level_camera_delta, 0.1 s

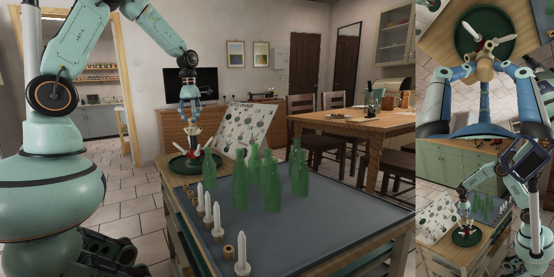R -80 122 903, -1 100 0, -69 0 -73, 34, tips 0 -25 146, 22 12 146, -21 12 146. Base. Camera 344, -1 23 97, 100 6 0

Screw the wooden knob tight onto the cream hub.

R500500500500500500505t500497500i503501500m498502500 B500500500
